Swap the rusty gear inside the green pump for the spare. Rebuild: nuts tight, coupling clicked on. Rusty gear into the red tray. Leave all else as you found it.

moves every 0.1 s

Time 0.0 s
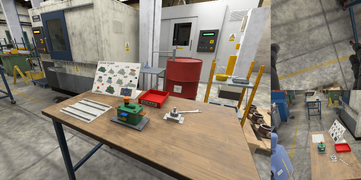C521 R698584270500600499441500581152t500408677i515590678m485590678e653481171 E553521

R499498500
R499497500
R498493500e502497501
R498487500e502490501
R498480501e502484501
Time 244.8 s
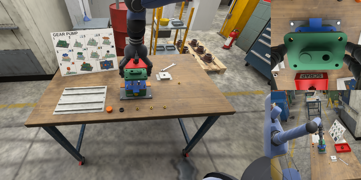C545 R504605387500600505400500502122t500427677i515570678m485573678e606488358 E488545

R499500499
R499500498
R500500498
R499501498
R499501499
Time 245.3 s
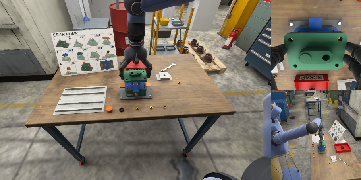C545 R504608387500600505400500502122t500427677i515570678m485573678e605490359 E488545

R499501499
R499500499
R499500498e499502501
R499500498e499502501
R499500499e501503501
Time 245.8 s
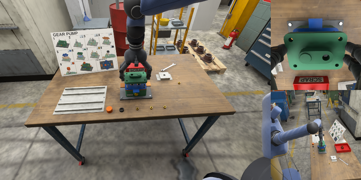C545 R504611387500600505400500502122t500427677i515570678m485573678e604491360 E488545

R499500499e499505502
R500500499e500503501
R500500498e501504501
R499500498e499505502
R499501499e500504502
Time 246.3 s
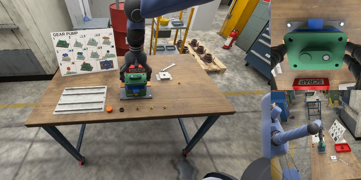C545 R504614387500600505400500502122t500427677i515570678m485573678e604493361 E488545

R499501499e501503501
R500501499e501504501
R500500498e500506502
R499500498e500504502
R499500498e500503501
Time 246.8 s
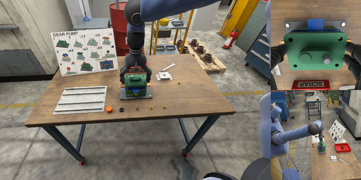C545 R504617387500600505400500502122t500427677i515570678m485573678e604495362 E488545

R499500499e499503501
R499500499e500503501
R499500499e499505502
R500500499e500505502
R500500499e500504501
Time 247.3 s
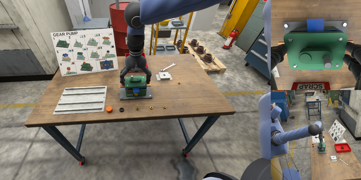C545 R504620387500600505400500502122t500427677i515570678m485573678e604496363 E488545

R499501498e501504501
R499501498e500504501
R499499499e500503501
Re500502501
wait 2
R499501499500500500500t500519501i500486501m500485501
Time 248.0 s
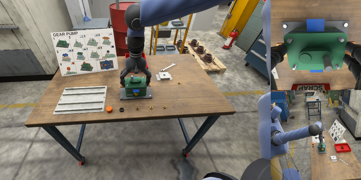C545 R504622387500600505400500502122t500427677i515570678m485573678e603497363 E488545

Rt500500501i500500501m500500501
Rt500499500i500502500m500502500
Rt500498500i500503500m500503500
Rt500497500i500503500m500503500
R500500498t500492500i500508500m500508500
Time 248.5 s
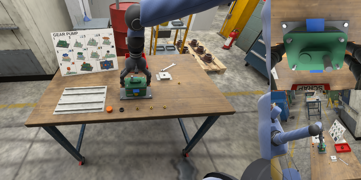C545 R504622387500600505400499502128t500423677i515573678m485576678e603498364 E488545

Rt500492500i500511500
Rt500495500i500511500m500504500
Ri500505500
Ri500499500
hold
